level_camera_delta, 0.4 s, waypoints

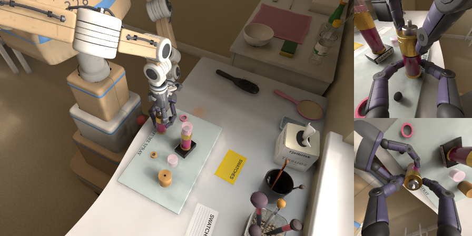R -54 734 576, 0 100 0, 39 0 -92, 36, tips 0 -27 146, 0 27 146. L -53 793 583, -15 34 -93, -99 -1 15, 30, tips 0 22 145, 0 -24 146. Base. Camera 839, 1 79 61, 100 -1 0

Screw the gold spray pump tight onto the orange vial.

R500503500500524500481t500528488i500461481 L499500500500500500486t500474488i500539480 B501500500
